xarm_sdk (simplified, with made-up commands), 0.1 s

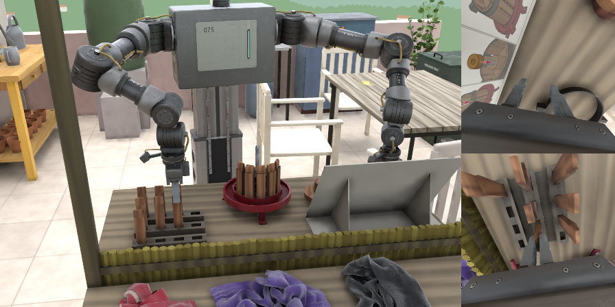R 469 -244 132, -1 1 -100, -99 11 1, 8. L 455 480 50, 0 0 -100, -99 -12 0, 48. Base. Camera 1662 -349 802, -89 21 -41, 23 97 -2
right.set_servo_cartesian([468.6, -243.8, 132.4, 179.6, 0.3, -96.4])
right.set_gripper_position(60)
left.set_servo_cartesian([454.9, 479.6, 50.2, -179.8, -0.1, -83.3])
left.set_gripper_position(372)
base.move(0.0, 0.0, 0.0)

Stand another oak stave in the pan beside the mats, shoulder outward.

right.set_servo_cartesian([468.4, -243.4, 150.3, 180.0, 0.0, -96.9])
right.set_gripper_position(0)
left.set_servo_cartesian([454.9, 479.7, 50.2, -179.8, -0.1, -83.3])
